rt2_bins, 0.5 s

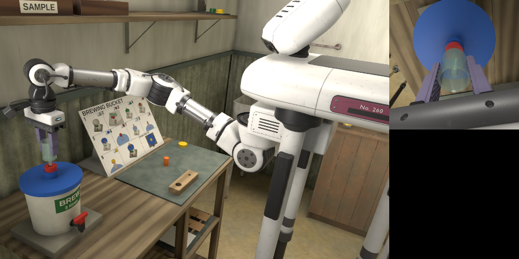R 739 342 291, 0 0 -100, 100 4 0, 37. Base. Camera -4 817 722, 45 -80 -39, -85 -51 8

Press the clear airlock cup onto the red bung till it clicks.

0 128 128 101 128 128 128 192 128 128 128
